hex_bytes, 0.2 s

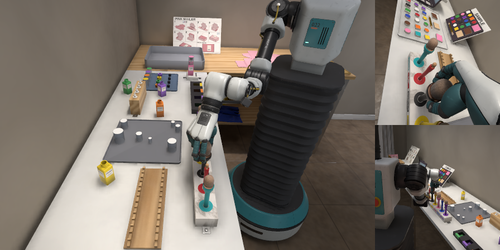R 72 488 543, 4 100 -3, -50 0 -87, 39, tips 16 19 124, 24 72 126, 6 72 125, -10 43 56, -22 41 51. Base. Camera 620, 2 57 82, 100 -3 0

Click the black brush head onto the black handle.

80080080080080080070B8007A680080287080180087C80D8017FE82C7F9805820800800800
